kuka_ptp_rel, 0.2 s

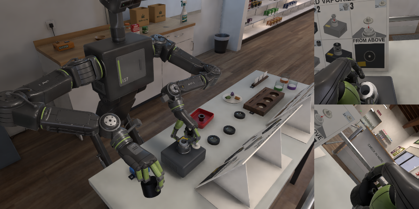R joints 105 69 -119 121 -160 48 -106, 541 -298 168, 44 -13 -89, 89 18 42, 46, tips 15 15 124, 24 75 126, 7 77 126, -10 43 56, -22 42 51. L joints 68 21 -84 117 25 -87 121, 460 -48 111, 17 -47 -87, -94 -33 0, 27, tips 16 -18 107, 16 -76 108, 6 -44 72, -10 -41 63, -21 -39 58. Torso joints 449. Base. Camera 871 -567 734, -61 57 -55, 70 72 -3

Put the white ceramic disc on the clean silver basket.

R: PTP_REL {A1 0.02, A2 -0.08, A3 0.02, A4 0.07, A5 0.01, A6 0.15, A7 0.03}
R: GRIP(30.5)
L: PTP_REL {A1 0.54, A2 3.54, A3 1.75, A4 2.80, A5 1.79, A6 0.05, A7 -1.42}
L: SET_middle({middle_x 0.0, middle_y 0.6, middle_z 1.0})
L: SET_ring({ring_x 1.0, ring_y 0.4, ring_z -0.1})
L: SET_little({little_x -0.2, little_y 0.0, little_z 1.1})
